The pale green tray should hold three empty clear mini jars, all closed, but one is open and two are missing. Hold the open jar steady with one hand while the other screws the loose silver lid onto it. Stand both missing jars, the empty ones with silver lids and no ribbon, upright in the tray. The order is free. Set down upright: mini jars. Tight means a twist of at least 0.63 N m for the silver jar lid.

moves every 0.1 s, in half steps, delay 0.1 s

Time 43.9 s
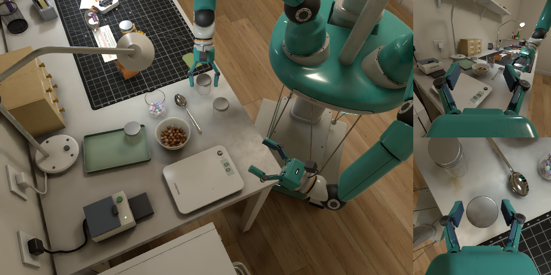C561 R500732434501583444400500499074e513613473 L538701349413483547547499588085e628660354

R500498502500500500460
R500496500500500500460
R500496500500500500460
R500498500500500500490
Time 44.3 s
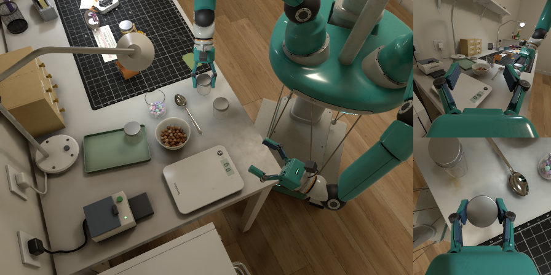C561 R500731434501583444400500499052e513613473 L538701349413483547547499588085e628660354

R500498502500500500490
R500498502500500500490
hold
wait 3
R500480500
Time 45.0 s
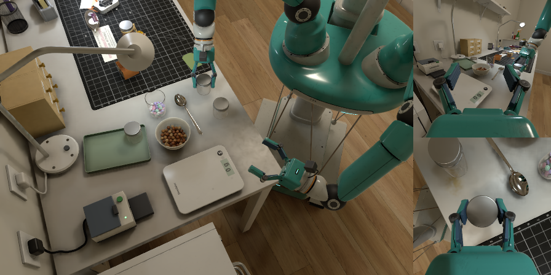C561 R500732435501583444400500499052e513613473 L538701349413483547547499588085e628660354

R499462496
R492442481498500500500
R484434463496500499500
R472442436494500499500
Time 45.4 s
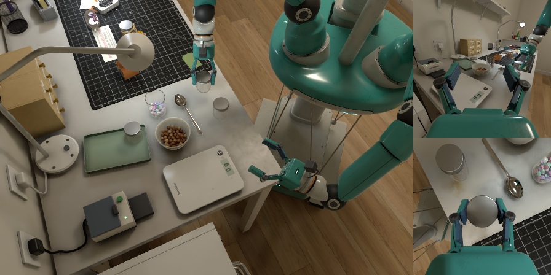C561 R499723432500582443400500499052e521605471 L538701349413482547547499588085e628660354

R461458412492500500500
R457468401492500500500
R456474399494500499500
R454476399494500499500
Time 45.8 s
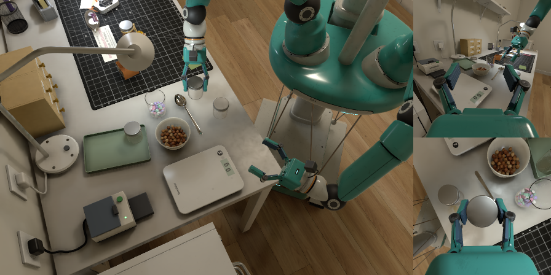C561 R491714413501580440400500498052e520605463 L538701349413483547547499588085e628660354

R454480399496500499500
R454484399498500498500
R452486398498502498500
R448490401500504498500
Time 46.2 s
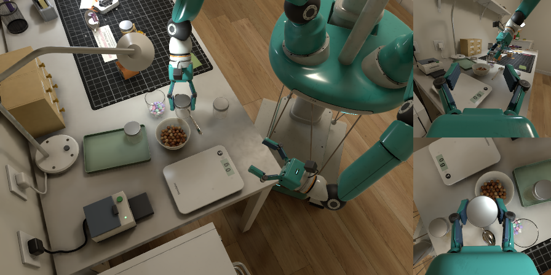C561 R481711391503579439400502498052e515610453 L538701349413483546547499588085e628660354

R441494406
R427500417502504500500
R414508432504506499500
R403518455504508501500
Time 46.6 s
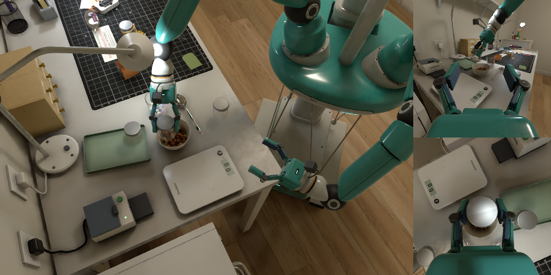C561 R467710371502580440400503500052e509621441 L538701349413483546547499588085e628660354

R395524475504510501500
R394526490503512504500
R399530495503514504500
R422536498503512504500
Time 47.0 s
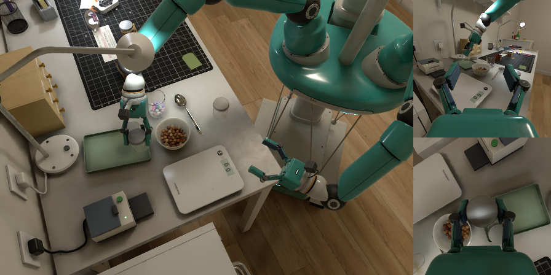C561 R445715366498582443400502507052e501641434 L538701349413483546547499588085e628660354

R447544501503510504500
R472540504
R489530504
R498514502
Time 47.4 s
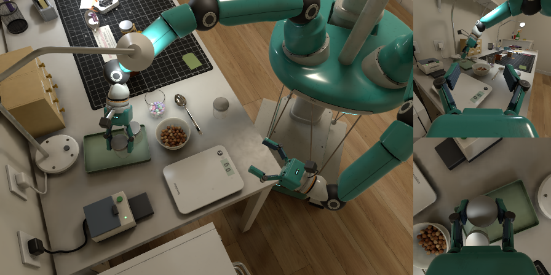C561 R435724365493583444401501513052e499653431 L538701349413483547547499588085e628660354

hold
hold
R500506502
R500516502
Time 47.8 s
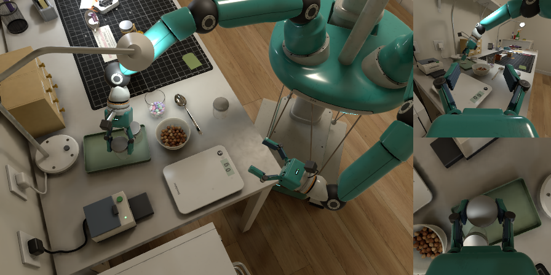C561 R435725365493583444401500513052e499654431 L538701349413483547547499588085e628660354

R498520502500502500500
R498518502
R500514502
R500510502500500502500
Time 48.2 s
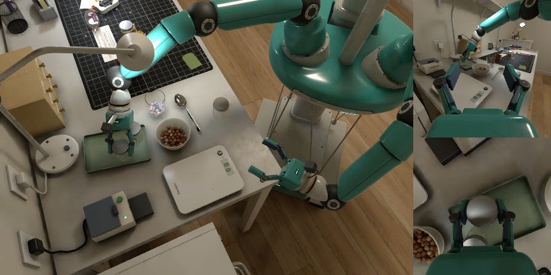C561 R435730365493583444401500514052e498656431 L538701349413483547547499588085e628660354

hold
R500498502500500500518
hold
R500498502
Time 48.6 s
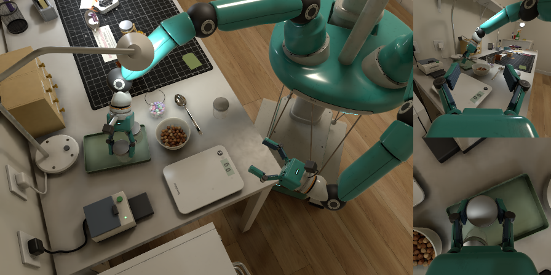C561 R435731366492583445401500514053e498657431 L538701349413483547547499588085e628660354

hold
hold
hold
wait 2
R501484506
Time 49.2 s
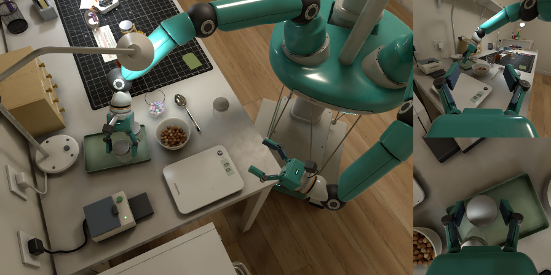C561 R435731366492583445401500514070e498657431 L538701349413483547547499588085e628660354

R502468512
R511448522500498500500
R523438532500494500510
R546444543500488500500
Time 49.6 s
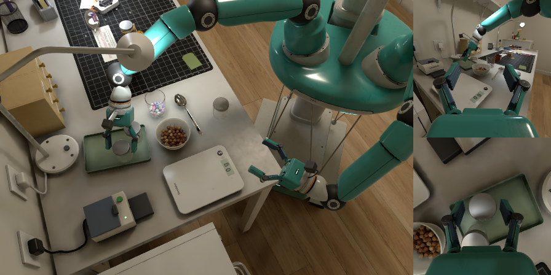C561 R437724369493583444401500513070e499645435 L538701349413482547547499588085e628660354

R570462551498484498500
R586478551498482498500
R593490552498482498500
R595494552498482498500
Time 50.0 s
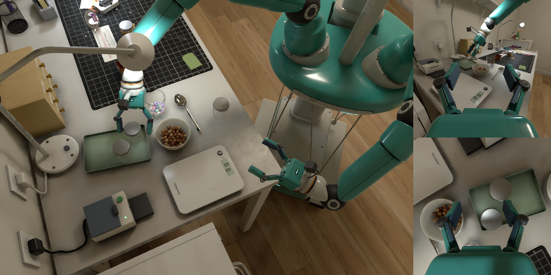C561 R452717379499582443400500501080e504627445 L538701349413482547548499588085e628660354

R593496552500482498500
R593496552500480498500
R595496552498480498500
R595494552498482498500
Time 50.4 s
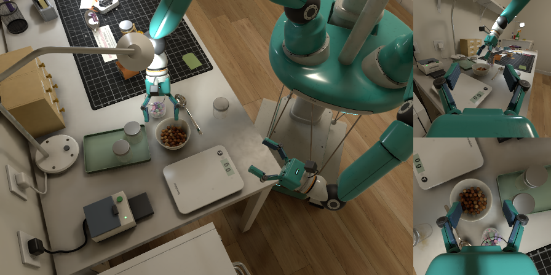C561 R472716390507581442401500488080e511615452 L538701349413482547548499588085e628660354

R594494550498482498500
R592496550498480498500
R592496550498480498500
R588496549498482498500
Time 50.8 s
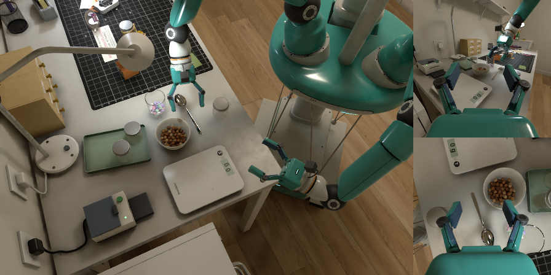C561 R492715401515580442403500475080e517608459 L538701349413482547548499588085e628660354

R581496546500484498500
R569496538500486498500
R555496529500488498500
R539498522500490498500
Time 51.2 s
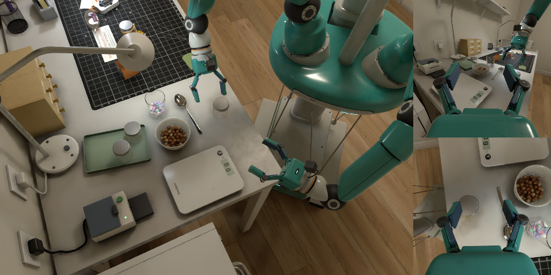C561 R509715410521579443406500465080e522603463 L538701349413482547548499588085e628660354

R526498517500494500500
R514498509
hold
hold
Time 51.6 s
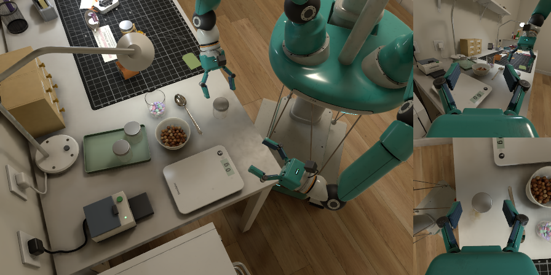C561 R514715413523579444408500462080e523602464 L538701349413482547547499588085e628660354

hold
hold
R502510498500500500494
R503524493
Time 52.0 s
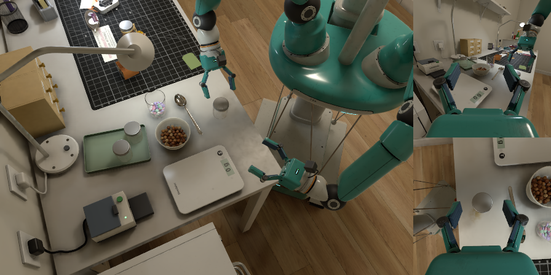C561 R514715413523579444408500462080e522603463 L538701349413483547547499588085e628660354

R506538489
R507546486498498500500
R507548486
R506544489
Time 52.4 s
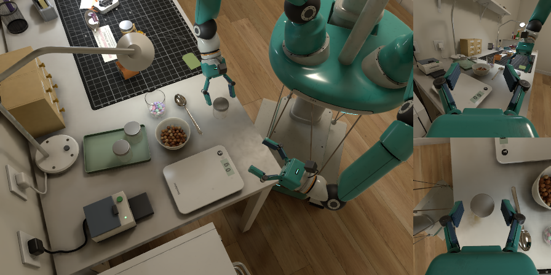C561 R515724410524579443408500461074e514611460 L538701349413483547547499588085e628660354

R504534491
R503522495
hold
R500500500
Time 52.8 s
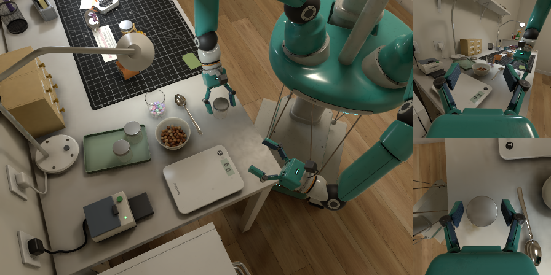C561 R516731408524579443408500461074e510616458 L538701349413483547547499588085e628660354

hold
R500498502500500498460
R500498502500500498460
R500498502500500500460
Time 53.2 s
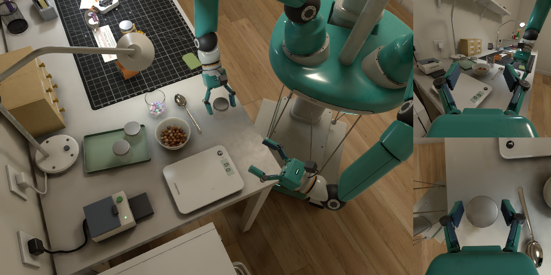C561 R516731408524579443408500461072e510616458 L538701349413483547547499588085e628660354

R500496500500500502460
R500496500500500500460
R500498500500500500460
R500498502500502500490
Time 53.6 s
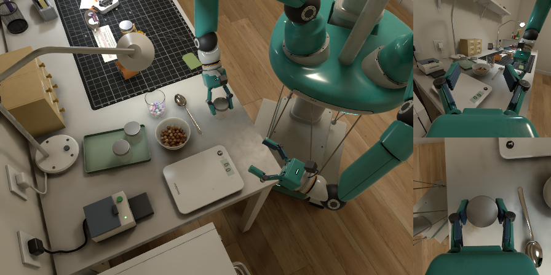C561 R516731408524579443408500461052e510616458 L538701349413483547547499588085e628660354

R502498502500500500490
R500498502500500500490
R500498500
hold
hold
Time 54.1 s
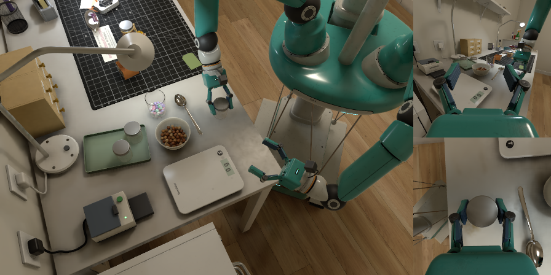C561 R516731408524579443408500461052e510616458 L538701349413483547547499588085e628660354

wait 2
R500482500
R496462501
R483444495502506500500
R461436488504512497500
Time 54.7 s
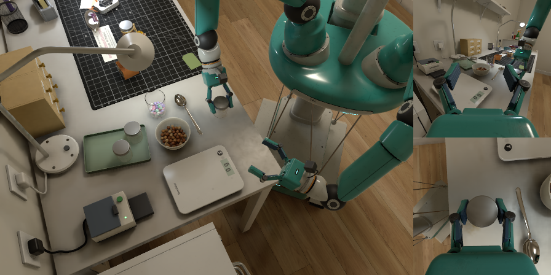C561 R515726408523579443408500462052e515610459 L538701349413482547547499588085e628660354

R432446478505518497500
R406464471507522496500
R397472467507524496500
R395474467507526496500
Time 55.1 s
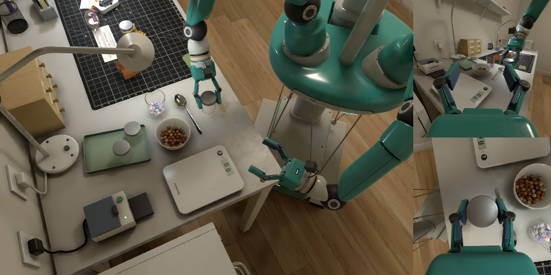C561 R499717403518581445403504475052e517608458 L538701349413483547547499588085e628660354

R395474469508530498500
R395472469508530500500
R397472469506532501500
R397470467504532501500
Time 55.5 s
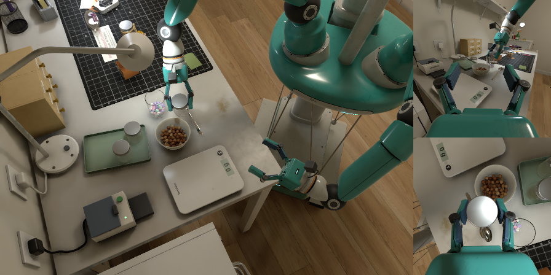C561 R476711396508585447400506496052e514611454 L538701349413483547547499588085e628660354

R397470467505534503500
R395470469503536504500
R395476469501536506500
R395486469501538506500
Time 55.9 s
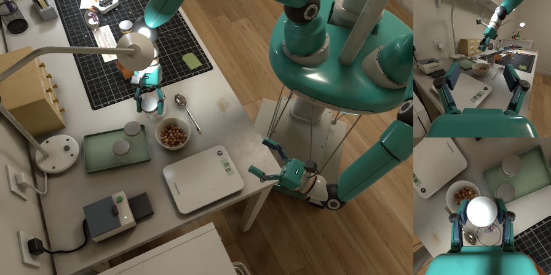C561 R453705389493586450402505521052e509618448 L538701349413483547547499588085e628660354

R397504469499538506500
R399518468495538507500
R406530471493538508500
R413538473494538509500
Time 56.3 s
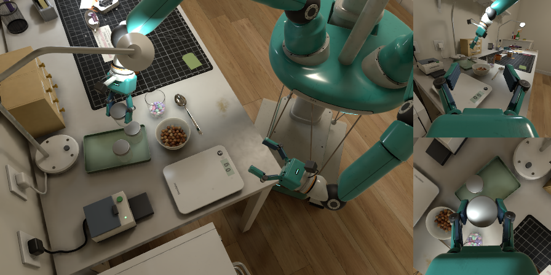C561 R431707382477585453412501547052e502633440 L538701349413483546547499588085e628660354

R421542476492536510500
R430544478489532508500
R448546486489528508500
R470546492491522508500
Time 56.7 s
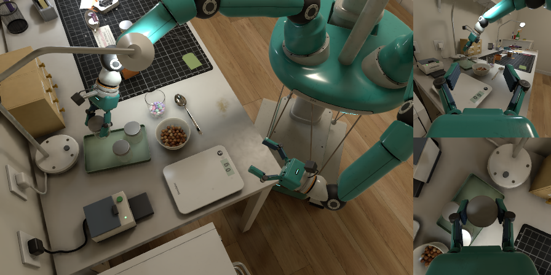C561 R415717377461581456426500567052e499650434 L538701349413483546547499588085e628660354

R485536497495512505500
R496528501
R500516502
hold
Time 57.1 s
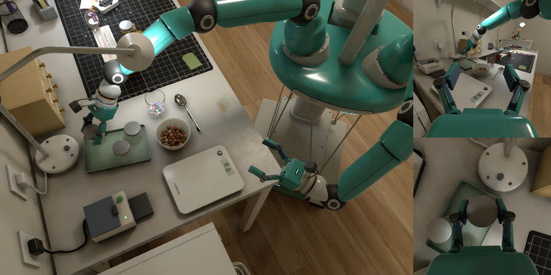C561 R412725376455579457431500573052e498655433 L538701349413483547547499588085e628660354

hold
hold
R500506502
R500514502
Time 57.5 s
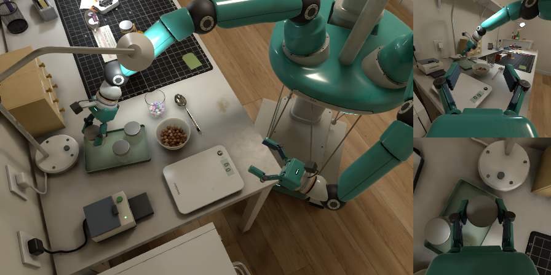C561 R412725376455579457431500572052e498655433 L538701349413482547547499588085e628660354

R500520502
R500518502
R500516502502500498500
R500510502
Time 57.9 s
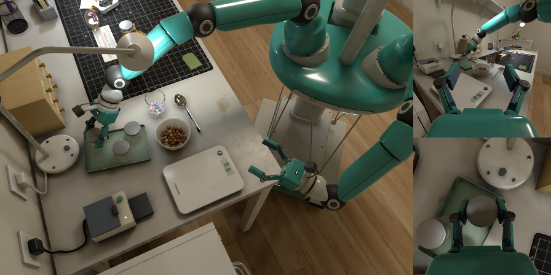C561 R412730376456579458431500572052e498659432 L538701349413483547547499588085e628660354

R500504502500500500500
R500500502500500502518
R500498502500500500500
hold
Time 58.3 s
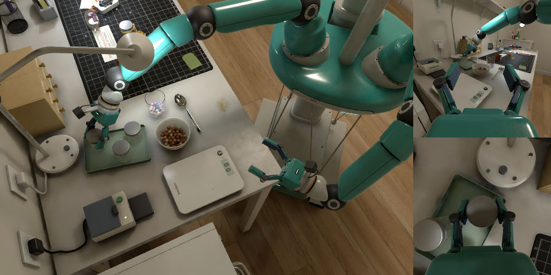C561 R412731376456579458431500572052e497660432 L538701349413483547547499588085e628660354

hold
hold
hold
hold
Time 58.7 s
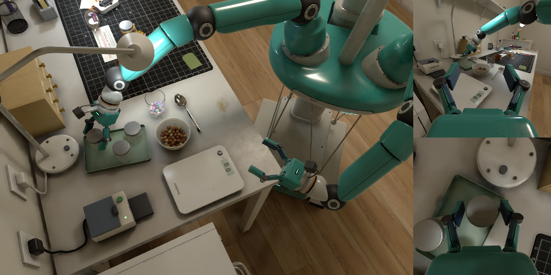C561 R412731376456579458431500572070e497660432 L538701349413483547547499588085e628660354

hold
R505484503
R510468508
R516448517
R524436526
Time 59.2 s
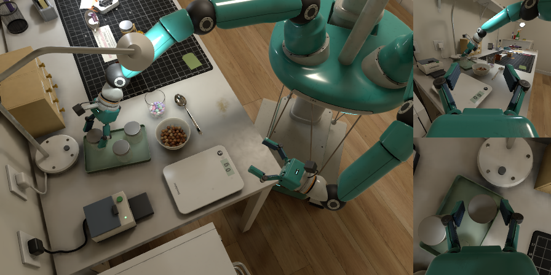C561 R414725378456579458431500572070e498652434 L538701349413482547547499588085e628660354

R533430538
R541434549
R545442556
R545452558
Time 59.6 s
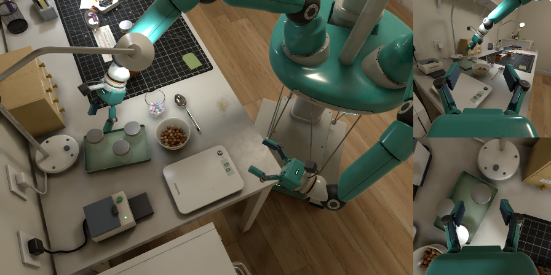C561 R422712387455579458431500572070e503631443 L538701349413482547548499588085e628660354

R539460551
R531468542
R523476530
R515484521
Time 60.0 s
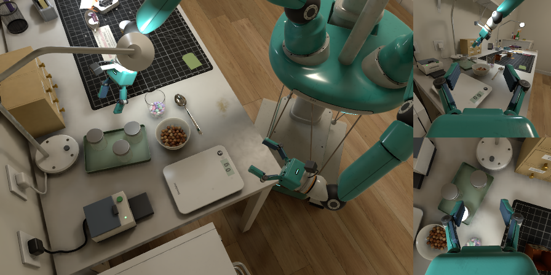C561 R429705396456579458431500572070e508620450 L538701349413482547548499588085e628660354

R506492511
hold
R500498500
hold
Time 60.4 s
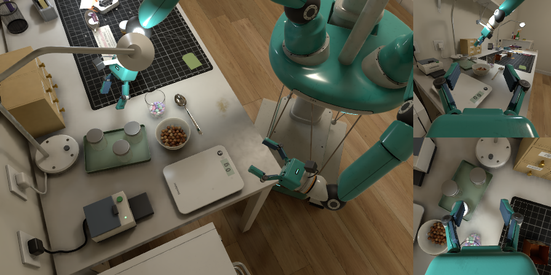C561 R430704398456579458431500572070e508618451 L538701349413483547547499588085e628660354

hold
hold
hold
hold
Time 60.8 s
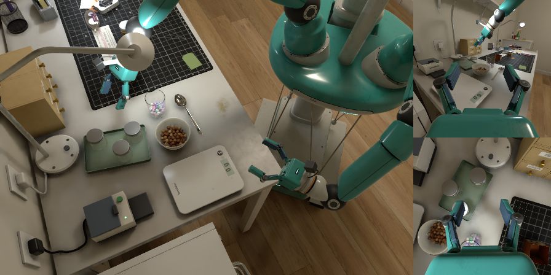C561 R430704398456579458431500572070e509618451 L538701349413483547547499588085e628660354

hold
hold
hold
hold
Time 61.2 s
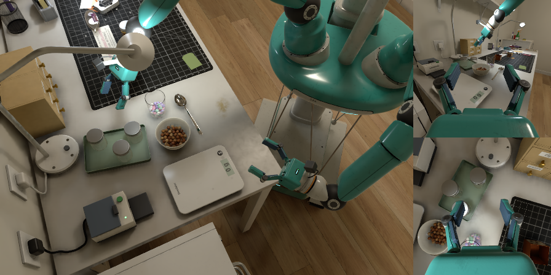C561 R430704398456579458431500572070e508618451 L538701349413483547547499588085e628660354

done
